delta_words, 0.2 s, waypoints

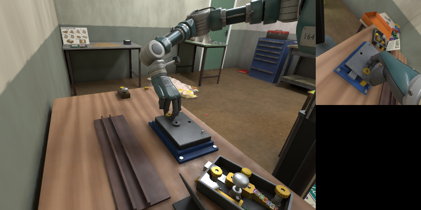R 53 302 534, -1 100 0, 56 0 -83, 16, tips 15 31 124, 24 62 125, 6 61 125, -10 41 57, -22 41 51. Base. Camera 361, 2 45 89, 100 -4 0

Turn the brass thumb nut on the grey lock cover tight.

R right 1 away 1 cw 40 close 15t503517495i499491497m499489495r500502499l500501499 B501499500
